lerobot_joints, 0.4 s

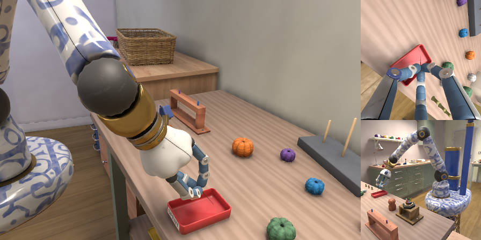R joints 39 20 -30 114 60 46 -42, 377 -381 76, 57 -7 -82, 30 -91 29, 1, tips 0 -8 147, 8 4 147, -7 4 147. Torso joints 458. Base. Camera 135 -683 391, 50 75 -43, 84 -54 3
{"j1.pos": 38.7, "j2.pos": 19.8, "j3.pos": -30.2, "j4.pos": 113.8, "j5.pos": 60.2, "j6.pos": 46.5, "j7.pos": -41.6, "grip.pos": 1, "thumb_x.pos": 0.0, "thumb_y.pos": -8.5, "thumb_z.pos": 146.6, "index_x.pos": 7.6, "index_y.pos": 4.0, "index_z.pos": 146.8, "middle_x.pos": -7.5, "middle_y.pos": 4.1, "middle_z.pos": 146.9, "t1.pos": 458.0, "forward.pos": 0.0, "left.pos": 0.0, "turn_left.pos": 0.0}

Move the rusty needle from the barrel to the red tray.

{"j1.pos": 40.9, "j2.pos": 20.7, "j3.pos": -29.5, "j4.pos": 116.6, "j5.pos": 63.3, "j6.pos": 45.6, "j7.pos": -47.2, "grip.pos": 0, "thumb_x.pos": 0.0, "thumb_y.pos": -3.7, "thumb_z.pos": 144.1, "index_x.pos": 1.2, "index_y.pos": 0.5, "index_z.pos": 143.1, "middle_x.pos": -1.0, "middle_y.pos": 0.5, "middle_z.pos": 143.2, "t1.pos": 458.0, "forward.pos": -0.1, "left.pos": 0.1, "turn_left.pos": 0.0}
